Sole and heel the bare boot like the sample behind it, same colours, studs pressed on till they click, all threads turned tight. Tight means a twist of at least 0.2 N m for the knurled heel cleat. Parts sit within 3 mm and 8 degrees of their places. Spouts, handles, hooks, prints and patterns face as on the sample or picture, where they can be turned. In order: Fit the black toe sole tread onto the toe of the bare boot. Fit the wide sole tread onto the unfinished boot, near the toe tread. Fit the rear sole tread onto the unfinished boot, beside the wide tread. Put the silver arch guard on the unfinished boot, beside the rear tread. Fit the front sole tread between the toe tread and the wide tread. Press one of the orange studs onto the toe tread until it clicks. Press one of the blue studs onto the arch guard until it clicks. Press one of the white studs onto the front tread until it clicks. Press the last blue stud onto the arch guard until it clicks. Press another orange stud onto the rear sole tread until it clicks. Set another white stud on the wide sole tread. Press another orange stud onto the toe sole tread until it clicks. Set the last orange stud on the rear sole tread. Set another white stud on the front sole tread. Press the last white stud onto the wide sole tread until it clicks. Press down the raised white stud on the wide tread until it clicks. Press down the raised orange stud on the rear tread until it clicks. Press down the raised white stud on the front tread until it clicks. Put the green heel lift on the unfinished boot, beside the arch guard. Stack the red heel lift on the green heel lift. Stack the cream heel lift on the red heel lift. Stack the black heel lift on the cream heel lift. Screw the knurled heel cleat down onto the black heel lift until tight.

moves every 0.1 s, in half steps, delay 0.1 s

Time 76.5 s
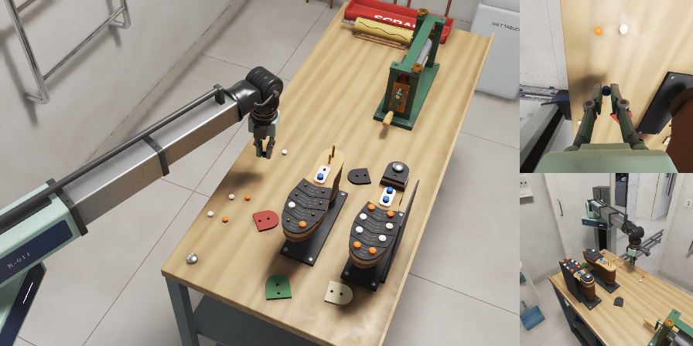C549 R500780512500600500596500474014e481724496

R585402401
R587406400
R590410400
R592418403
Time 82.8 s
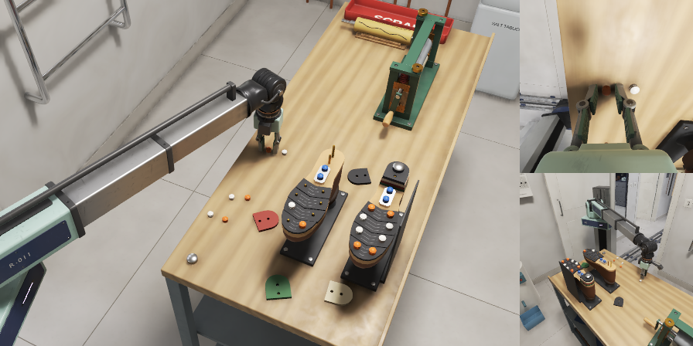C549 R502800536500600500596500473029e484742518

hold
hold
R500500500500500500471
hold
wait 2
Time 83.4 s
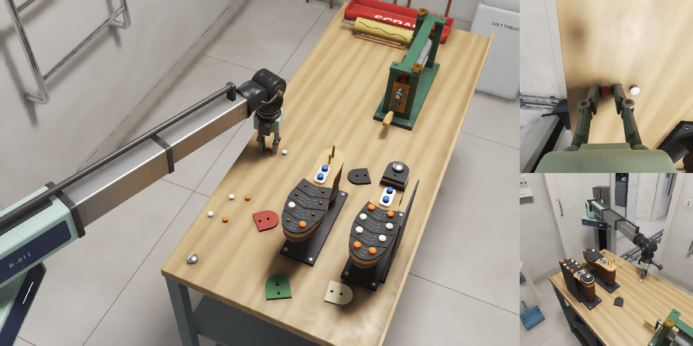C549 R502800536500600500596500473014e484742518

hold
hold
R502486493
R505462482
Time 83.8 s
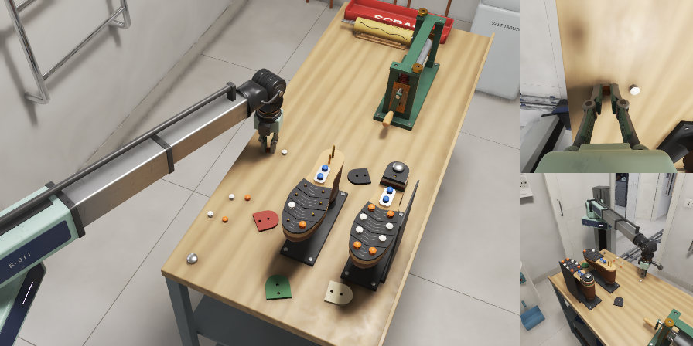C549 R502800536500600500596500473013e484742518

R513434458
R522412427
R527402400
R534396384
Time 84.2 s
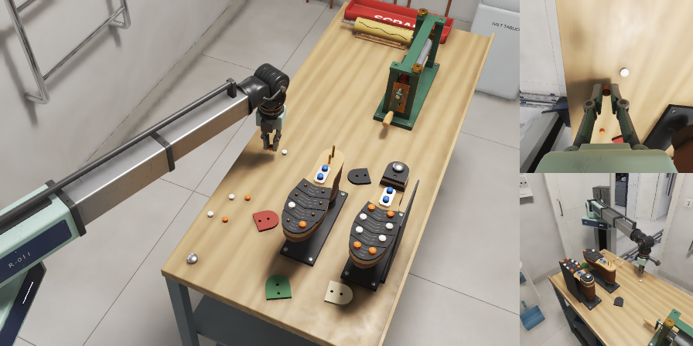C549 R504788527500600501596500473013e486731509

R534398375
R537398372
R538402371
R538404368
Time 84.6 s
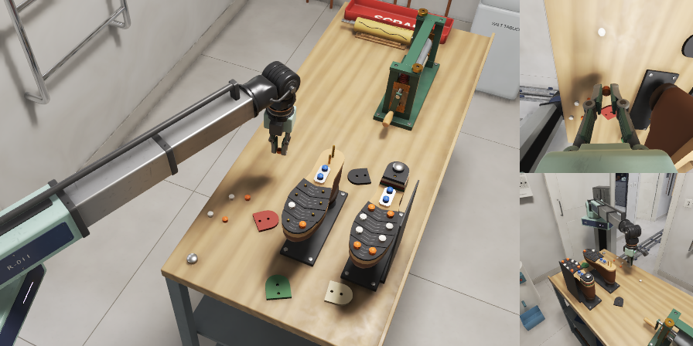C549 R509774509500600501596500473013e489720495

R540408367500498500500
R540412364
R541420363
R543432361
